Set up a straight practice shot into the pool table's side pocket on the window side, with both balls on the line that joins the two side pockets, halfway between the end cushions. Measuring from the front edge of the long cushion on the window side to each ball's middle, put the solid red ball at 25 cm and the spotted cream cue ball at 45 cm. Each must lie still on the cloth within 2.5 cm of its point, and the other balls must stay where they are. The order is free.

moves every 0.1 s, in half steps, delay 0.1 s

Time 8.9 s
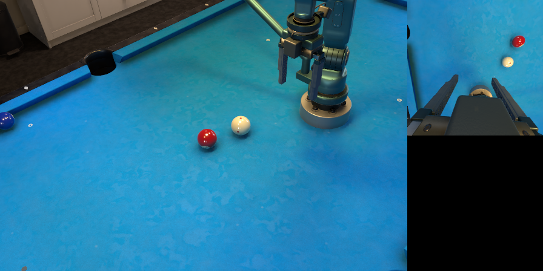C543 R544644439500600500434500575080

hold
R495502503
R485508506
R463518512
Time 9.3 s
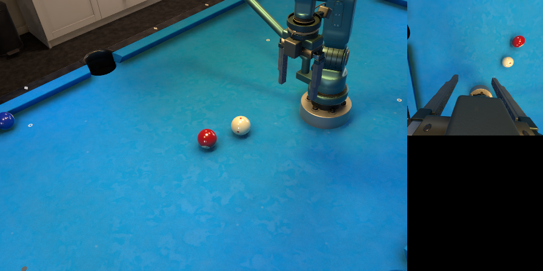C543 R544645439500600500434500575080

R439530520
R415542528
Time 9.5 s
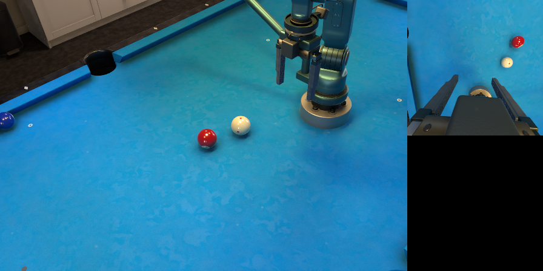C543 R542646440500600500434500575080

R398552534
R389558537
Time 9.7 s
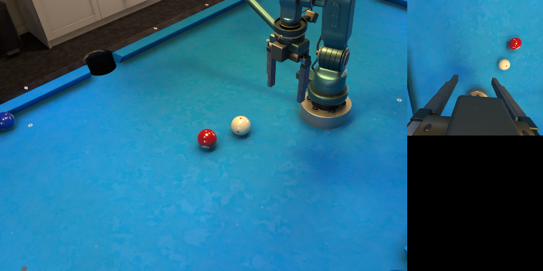C543 R534649442500600500434501575080

R383562540
R381566539
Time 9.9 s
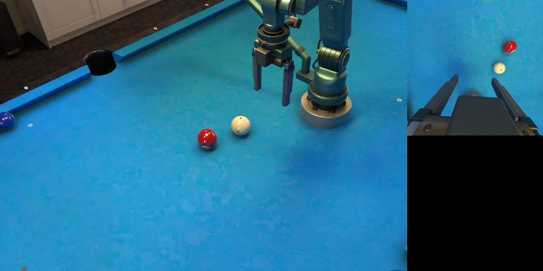C543 R528653444501600500434501575080

R381568539
R385572539
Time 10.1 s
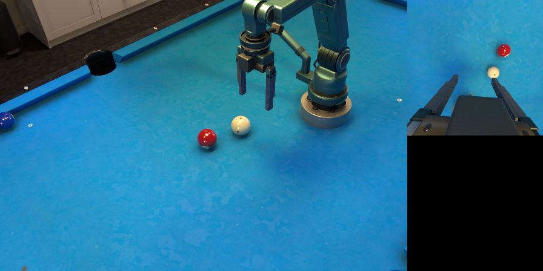C543 R516659448501600500434501575080

R387576538
R392582535
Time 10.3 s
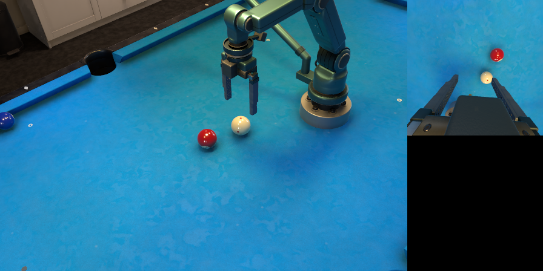C543 R507665451501600500434501575080

R397586532
R415584528
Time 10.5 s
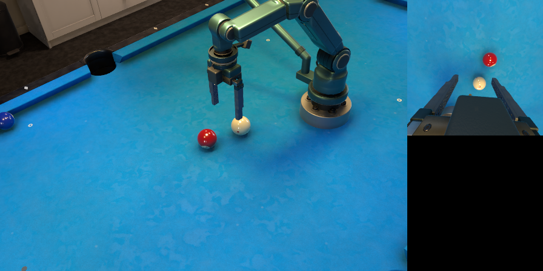C543 R498672454501600500434501575080

R435578522
R457566513
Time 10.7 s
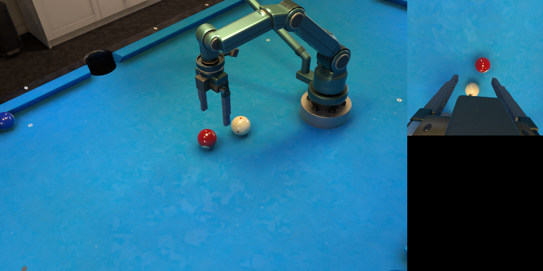C543 R491678456501600500434501575080

R474550507
R487532502
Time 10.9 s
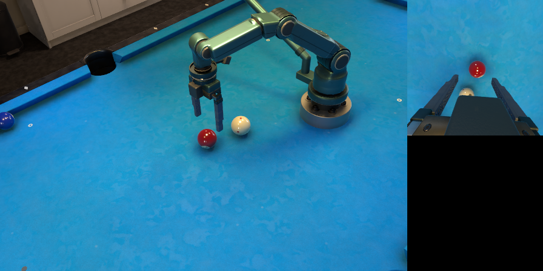C543 R489683457501600500434501575080

hold
hold
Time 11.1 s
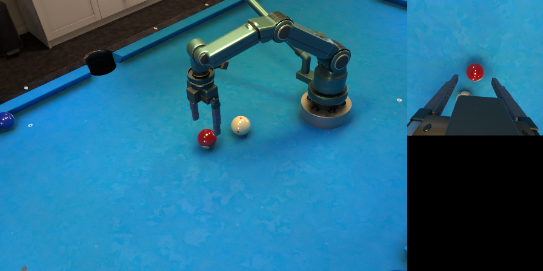C543 R487686457500600500434500575080

hold
hold
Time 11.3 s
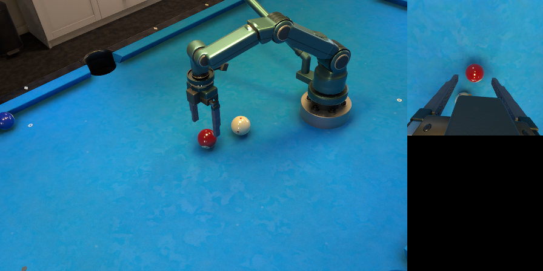C543 R487687457500600500434500575080

R500502500
R500510500
R501522497
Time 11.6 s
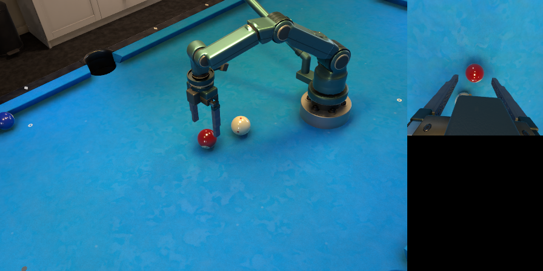C543 R487687457500600500434500575080

R501544497
R501560497
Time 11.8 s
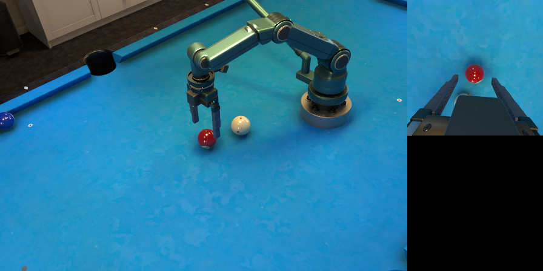C543 R487689457500600500434500575080

R501566497
R499558498
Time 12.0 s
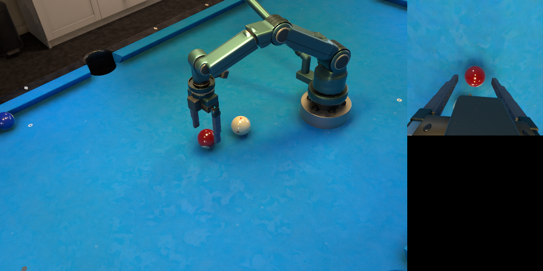C543 R487694457500600500434500575080

R500544500
R500530500
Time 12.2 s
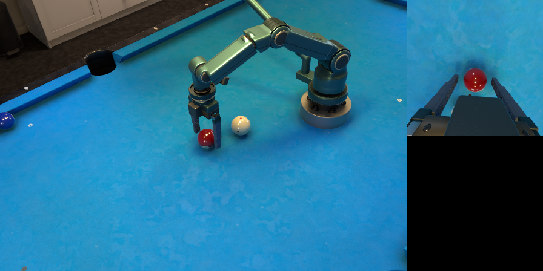C543 R487699457500600500434500575080

R500518500
hold
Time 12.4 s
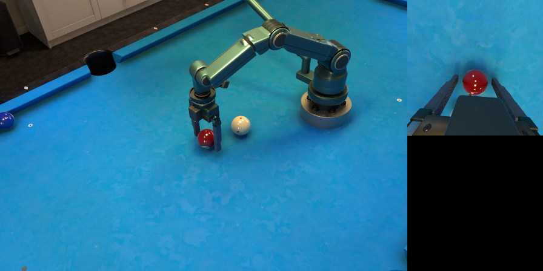C543 R487701457500600500434500575080

hold
R500500500500500500474
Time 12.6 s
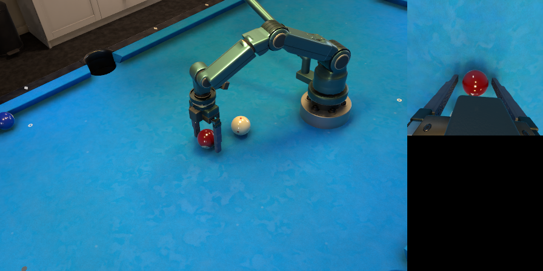C543 R487701457500600500434500575080

hold
hold
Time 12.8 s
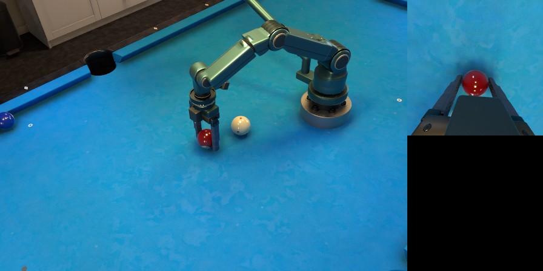C543 R487701457500600500434500575057

hold
hold
R500500500500500500496
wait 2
R500486500
R501468497
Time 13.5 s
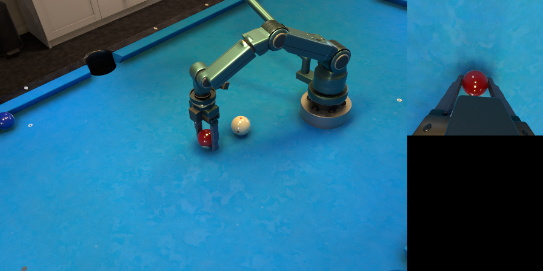C543 R487701457500600500434500575056

R511438486
R525418469
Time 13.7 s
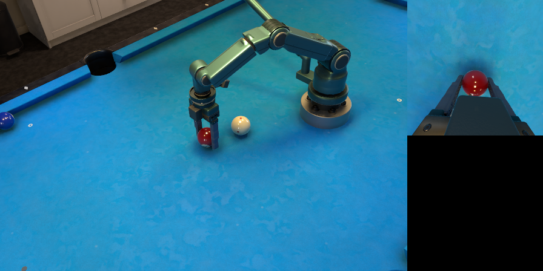C543 R487697456500600500434500575056

R550418440
R572434416
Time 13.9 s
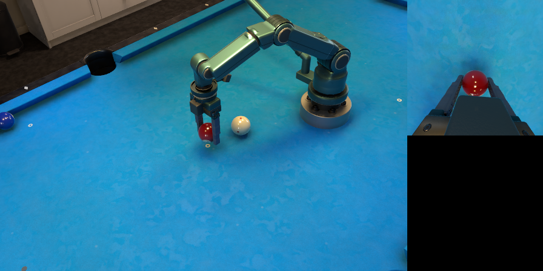C543 R489692454500600500434500575056

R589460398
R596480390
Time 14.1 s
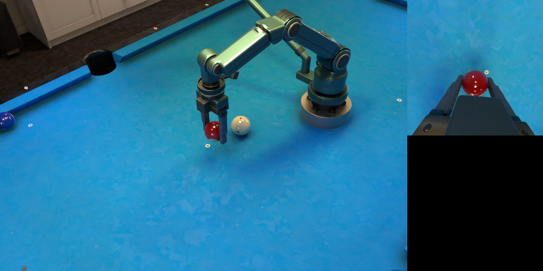C543 R497686445499600500434499575056

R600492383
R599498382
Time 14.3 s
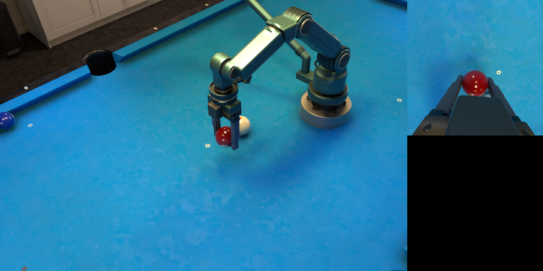C543 R503685438499600500434499575056

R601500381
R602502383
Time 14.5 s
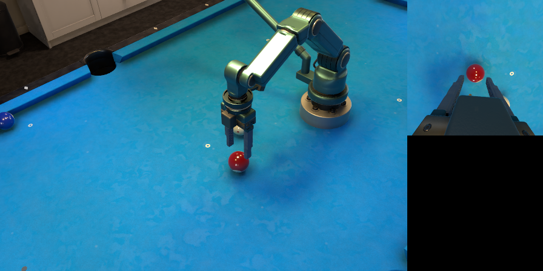C543 R511685429499600500434499575053

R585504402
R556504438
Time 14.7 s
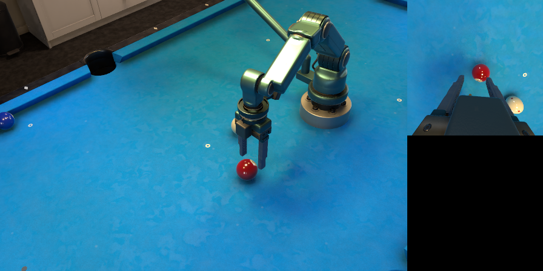C543 R520685418499600500434499575053

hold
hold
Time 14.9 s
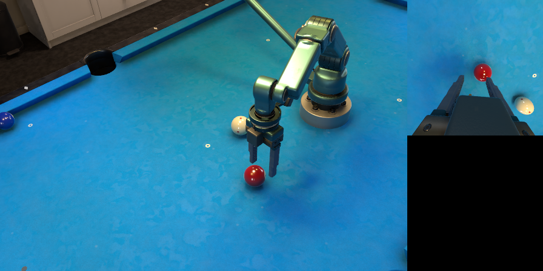C543 R523685415499600500434499575053

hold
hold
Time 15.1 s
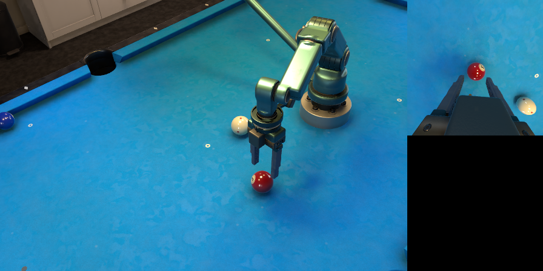C543 R524685414500600500434500575053

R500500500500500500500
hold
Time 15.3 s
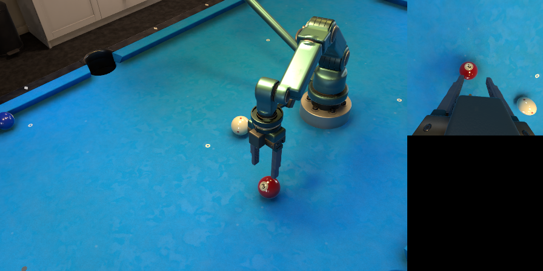C543 R524685414500600500434500575053

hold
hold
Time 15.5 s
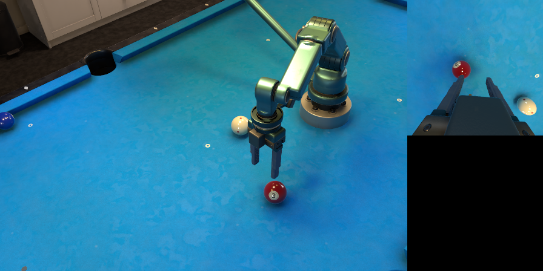C543 R524685414500600500434500575053

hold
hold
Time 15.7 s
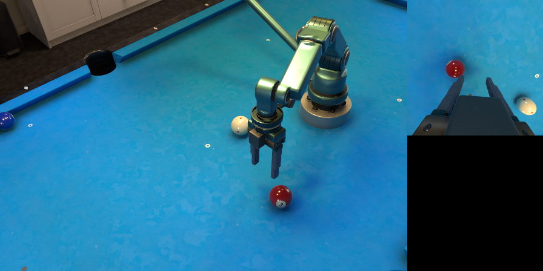C543 R524685414500600500434500575053

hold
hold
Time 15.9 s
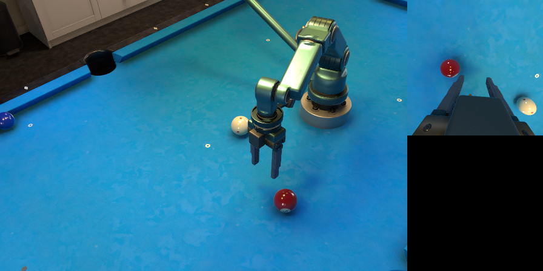C543 R524685414500600500434500575053

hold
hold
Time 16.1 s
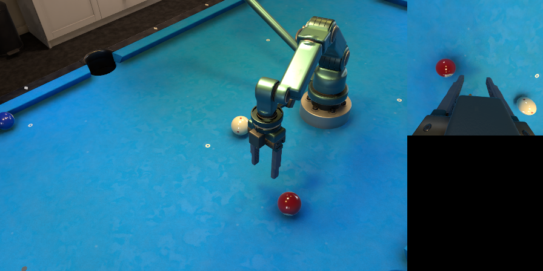C543 R524685414500600500434500575053

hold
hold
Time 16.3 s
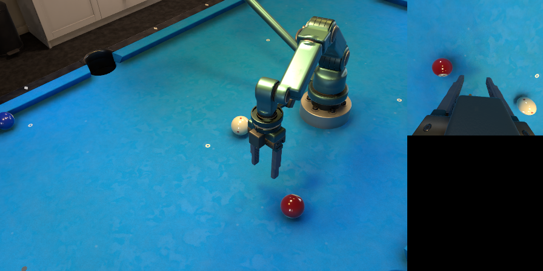C543 R524685414500600500434500575053

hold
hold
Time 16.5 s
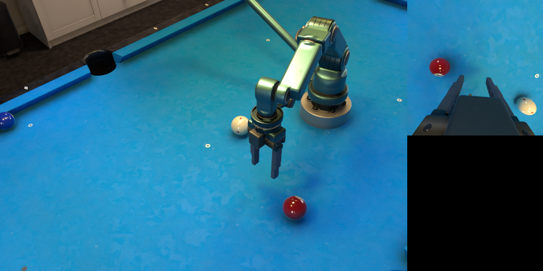C543 R524685414500600500434500575053

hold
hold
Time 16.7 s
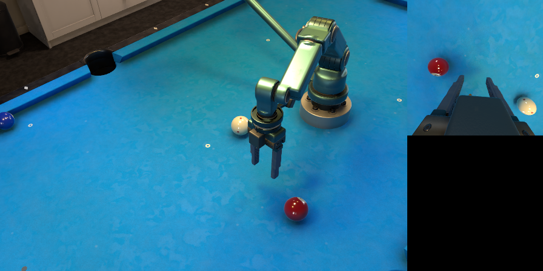C543 R524685414500600500434500575053

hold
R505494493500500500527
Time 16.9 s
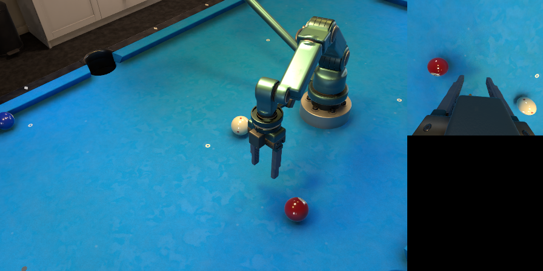C543 R524685414500600500434500575053

R511488483499500503500
R529486460497500504500
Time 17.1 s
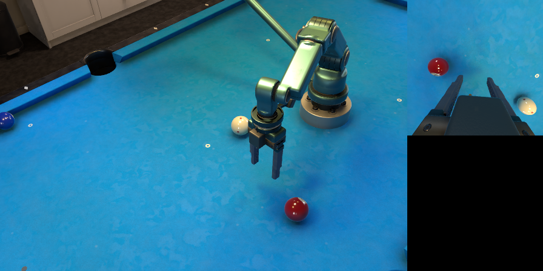C543 R524685414500600500434500575073

R544488437495500507500
R558492416493500508500
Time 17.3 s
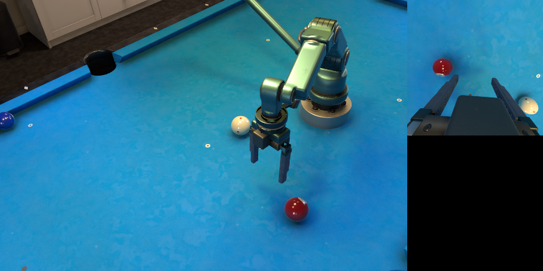C543 R526684411499600499434500575080

R565498408491500509500
R561506413491500509500
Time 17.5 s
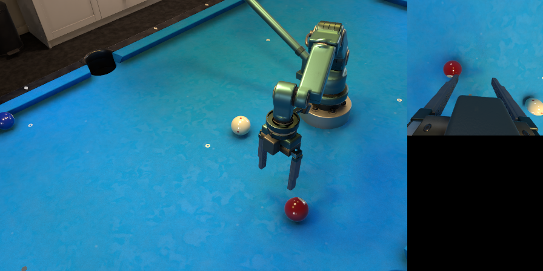C543 R532683402495600497434499575080

R552512426492500506500
R536516448
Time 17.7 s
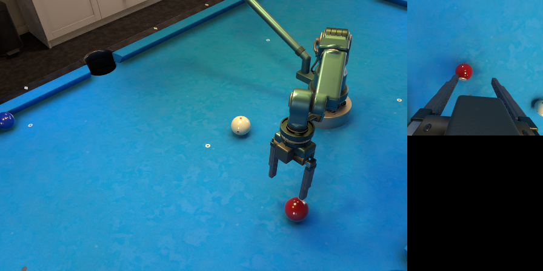C543 R536684397493600496434499575080

R522518468
R512514485
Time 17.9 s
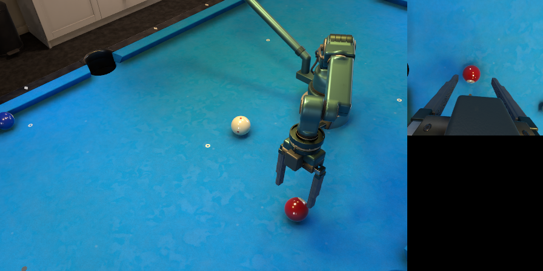C543 R539685393492600494434499575080

hold
hold
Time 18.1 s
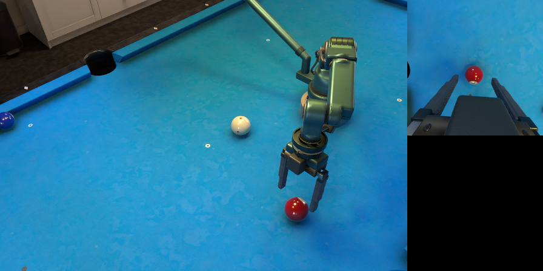C543 R540686392492600494434500575080

hold
hold
R500510500
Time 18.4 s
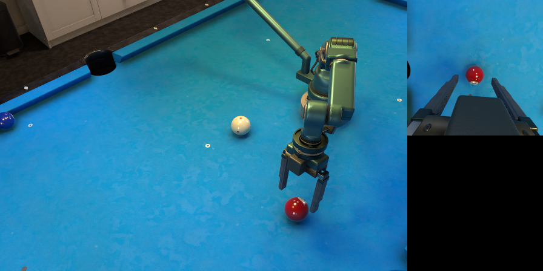C543 R540686392493600494434500575080

R500524500
R500546500
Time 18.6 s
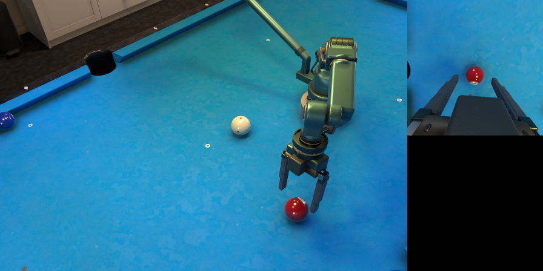C543 R540687392493600494434500575080

R500562500
R500566500
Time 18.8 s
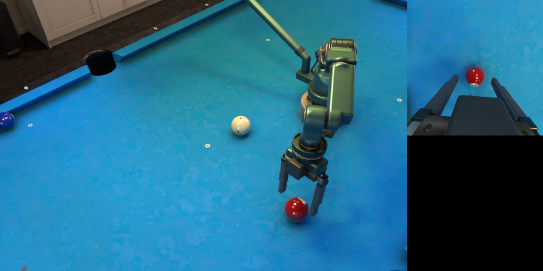C543 R540692392493600494434500575080

R500560500
R500546500
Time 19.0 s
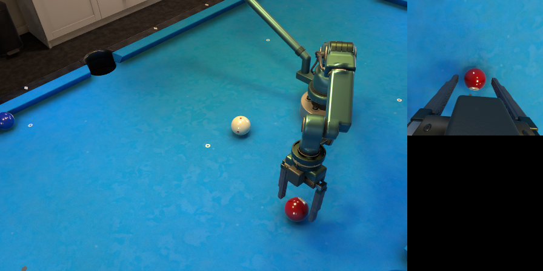C543 R540696392493600494434500575080

R500532500
hold
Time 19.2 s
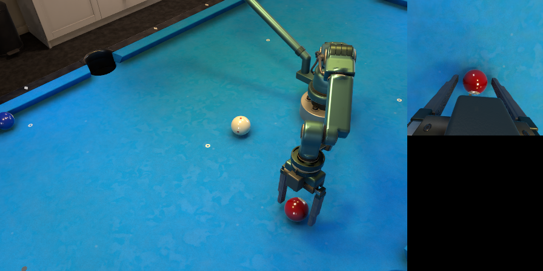C543 R540700392493600494434500575080

hold
hold
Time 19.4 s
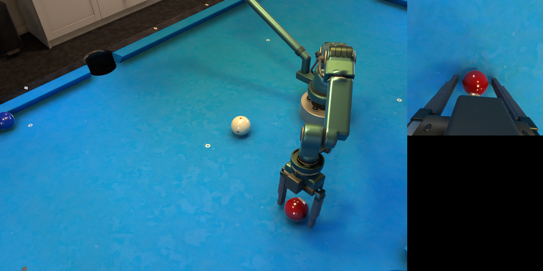C543 R540701391493600494434500575080

R500502500500500500475
hold
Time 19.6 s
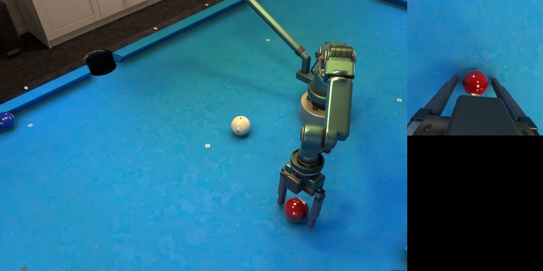C543 R540701391493600494434500575078

hold
R500500500500500500496
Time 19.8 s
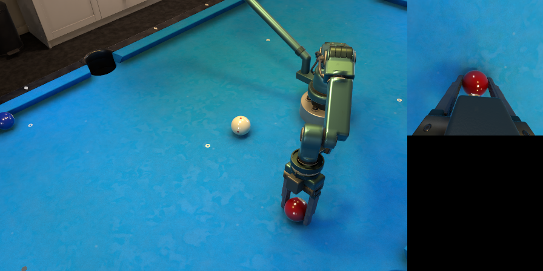C543 R540701391493600494434500575057

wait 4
R499492503
R496482506
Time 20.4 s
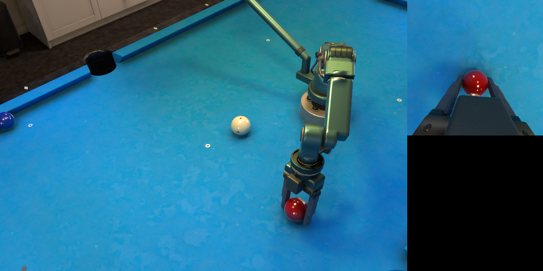C543 R540701391493600494434500575056

R492472520
R485470532
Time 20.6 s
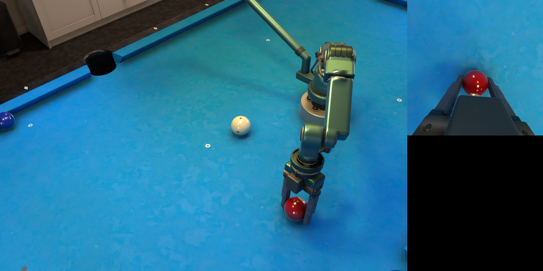C543 R540700392493600494434500575056

R484476535
R486484530
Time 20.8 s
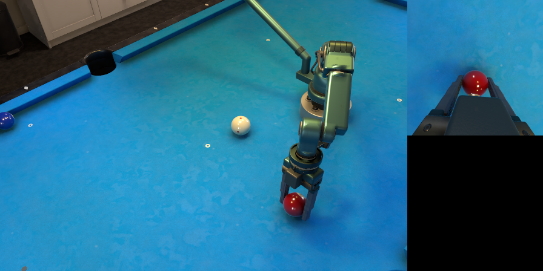C543 R539698394493600493434500575056

R491492518
hold
